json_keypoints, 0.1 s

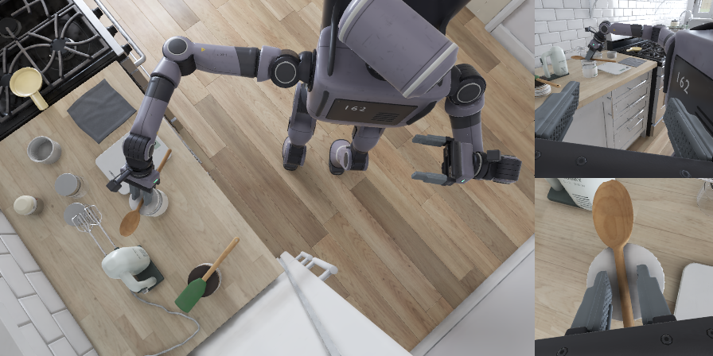R 446 -646 124, 54 -18 -82, -32 -95 0, 30. L 288 107 295, -7 -99 -7, -98 9 -19, 94. Camera 520 -260 1076, -18 -1 -98, -10 100 0
{"right": {"points": [381.3, -624.3, 222.6, 454.3, -622.8, 124.2, 438.5, -670.0, 124.3]}, "left": {"points": [296.6, 226.5, 303.0, 232.0, 112.0, 283.9, 343.5, 102.3, 305.4]}}

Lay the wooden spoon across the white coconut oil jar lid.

{"right": {"points": [380.5, -624.0, 227.3, 453.4, -622.5, 128.8, 437.6, -669.6, 128.9]}, "left": {"points": [296.7, 226.3, 303.1, 232.1, 111.8, 284.0, 343.6, 102.1, 305.4]}}
